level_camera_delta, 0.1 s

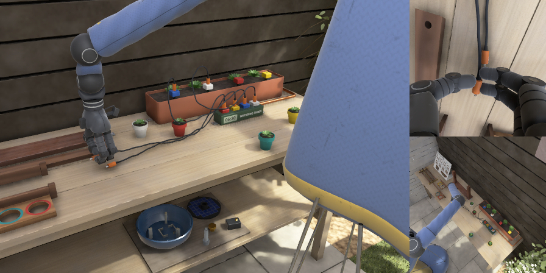R -328 645 1055, -1 100 0, 68 1 -73, 5, tips 0 -14 157, 15 11 159, -15 14 160. Base. Camera 687, 1 47 88, 100 -2 0

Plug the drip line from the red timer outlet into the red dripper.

R501496501500500500495t500512494i500490495m500487494 B500500500
